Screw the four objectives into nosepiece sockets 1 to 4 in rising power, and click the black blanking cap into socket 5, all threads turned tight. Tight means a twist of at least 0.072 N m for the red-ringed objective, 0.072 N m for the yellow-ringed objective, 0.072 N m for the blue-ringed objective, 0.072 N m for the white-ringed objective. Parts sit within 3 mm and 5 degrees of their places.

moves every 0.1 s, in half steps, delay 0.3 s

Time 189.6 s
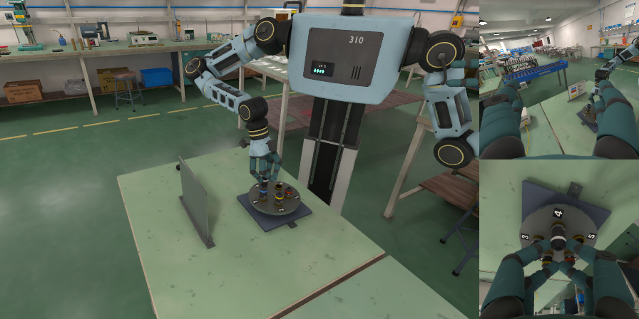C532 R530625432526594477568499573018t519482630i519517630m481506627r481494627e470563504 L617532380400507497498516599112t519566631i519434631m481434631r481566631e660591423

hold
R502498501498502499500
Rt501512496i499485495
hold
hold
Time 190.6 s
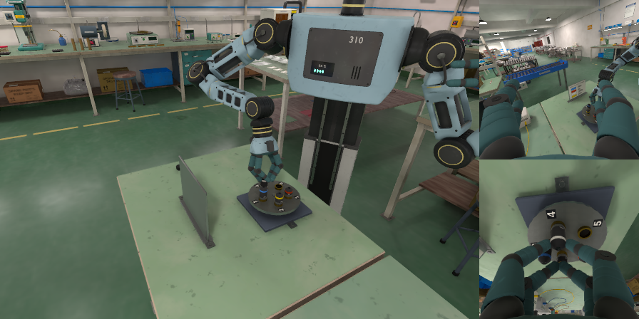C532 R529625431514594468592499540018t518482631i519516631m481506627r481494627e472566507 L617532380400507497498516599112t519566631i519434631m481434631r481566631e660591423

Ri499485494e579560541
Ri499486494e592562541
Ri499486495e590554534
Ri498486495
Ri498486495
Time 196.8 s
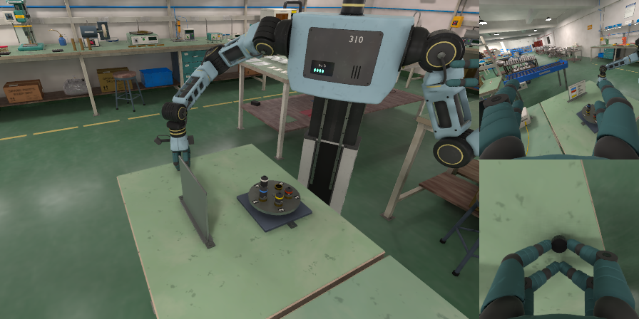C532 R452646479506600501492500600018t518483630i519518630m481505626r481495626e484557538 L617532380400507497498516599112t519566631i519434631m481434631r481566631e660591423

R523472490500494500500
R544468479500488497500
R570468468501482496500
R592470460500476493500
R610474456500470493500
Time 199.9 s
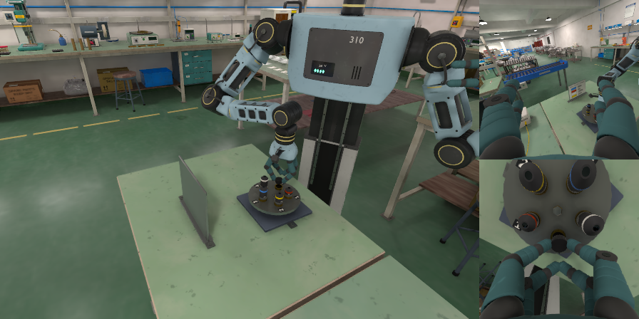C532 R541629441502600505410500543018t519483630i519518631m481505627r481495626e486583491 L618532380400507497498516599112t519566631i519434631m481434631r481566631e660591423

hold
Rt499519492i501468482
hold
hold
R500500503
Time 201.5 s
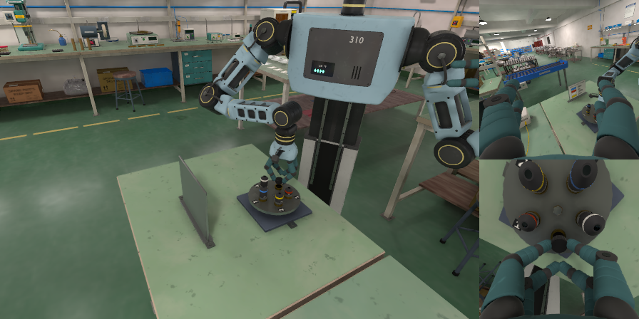C532 R541630441502600505410500543018t518483630i519517631m481505627r481495626e484581489 L618532380400507497498516599112t519566631i519434631m481434631r481566631e660591423

R499510502
R500512503
R500514503
R500516503
R500516503
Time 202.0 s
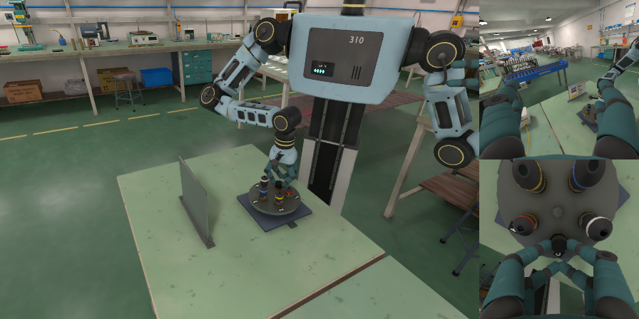C532 R541633440502600505410500543018t518483630i519517631m481505627r481495626e484582490 L618532380400507497498516599112t519566631i519434631m481434631r481566631e660591423

R500518503
R500518503
R499518502t501520492i500469485
hold
hold
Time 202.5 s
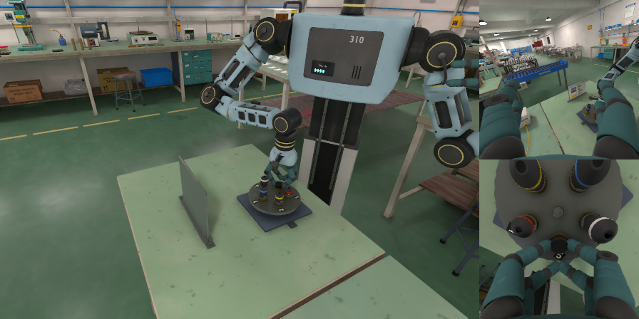C532 R541635440502600504410500543018t518483630i519517630m481505627r481495626e484582490 L618532381400507497498516599112t519566631i519434631m481434631r481566631e660591423

R498510503
R498502503
R499498502
R499496502
R499494502
R499494502
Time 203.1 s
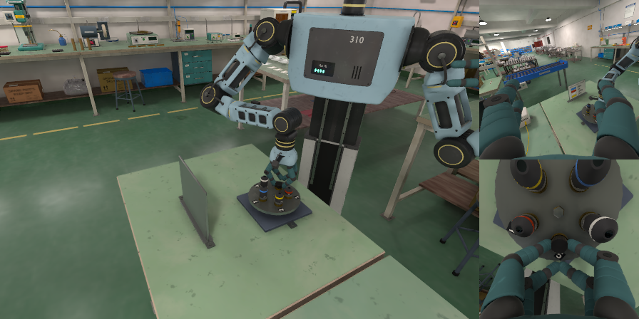C532 R542635440502600504410500543018t519484630i519518630m481505627r481495626e484582490 L618532380400507497498516599112t519566631i519434631m481434631r481566631e660591423

R499494502
hold
hold
R500494503t500511496i500483493m500491495r500509495
R500492503t500501500i500501500m500499500r500499500
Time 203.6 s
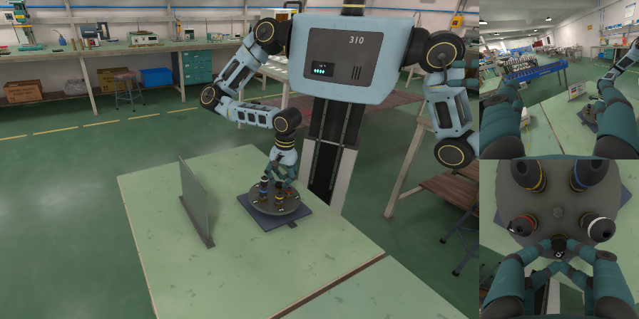C532 R541634440502600506410500543018t519483631i519517631m481505627r481495626e484582489 L618532380400507497498516599112t519566631i519434631m481434631r481566631e660591422

R499484502t500498500i500502500m500502500r500498500
R499474502t500496499i500504499m500504500r500496500
R499460502t500490500i500510500m500515502r500486502e489488484
R501448498t500489500i500511500m500519503r500481503e483480469
R506432489500498500500m500518503r500482503e479472449
R507422480m500513502r500487502e481464430
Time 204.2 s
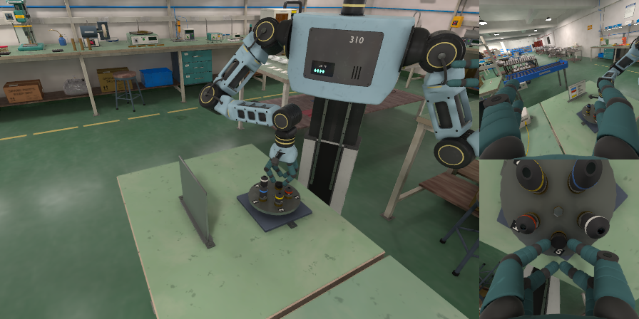C532 R541631440502600505410500543025t519480630i519520631m481508627r481491627e484582489 L618532380400507497498516599112t519566631i519434631m481434631r481566631e660591423

R510420475502498501500e483458421
R508426473m500504501r500496501e486452423
R507444478e490460441
R505464484498502499500e494470462
R503486490m500501500e493480480
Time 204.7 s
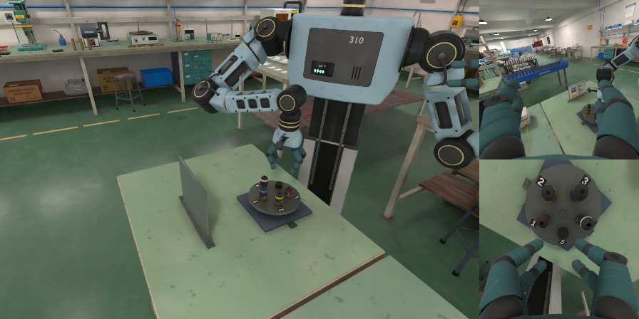C532 R543615437502600505409499542044t519470631i519530631m481529630r481471630e480575478 L617532380400507497498516599112t519566631i519434631m481434631r481566631e660591422

R501498496r500499500e493484490
Re495490494
hold
hold
hold
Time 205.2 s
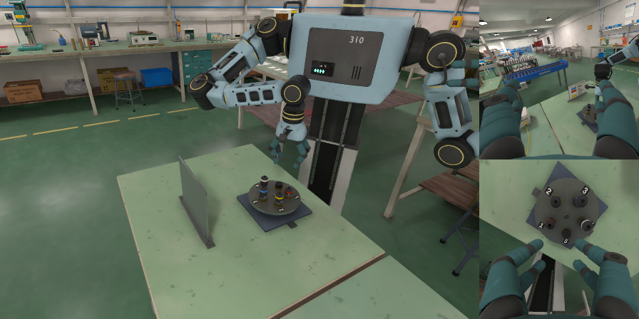C532 R544609433502600505410500543045t519470631i519530631m481530631r481470631e478569469 L618532380400507497498516599112t519566631i519434631m481434631r481566631e660591423

hold
hold
hold
hold
hold
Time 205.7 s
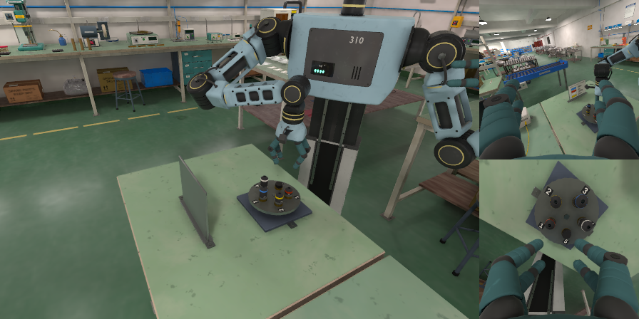C532 R544610433502600505410500543045t519470631i519530631m481530631r481469631e478568469 L618532380400507497498516599112t519566631i519434631m481434631r481566631e660591422

hold
hold
hold
hold
hold
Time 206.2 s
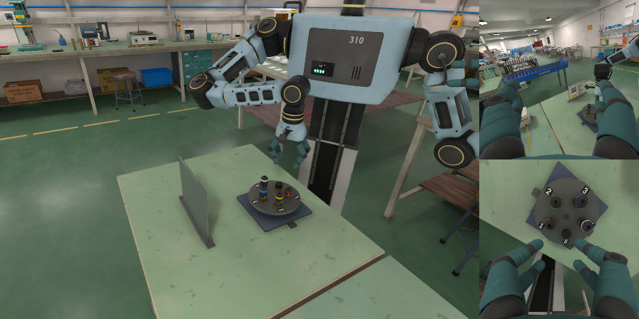C532 R544610433502600505410500543045t519470631i519530631m481530631r481469631e478568469 L618532380400507497498516599112t519566631i519434631m481434631r481566631e660591422

done
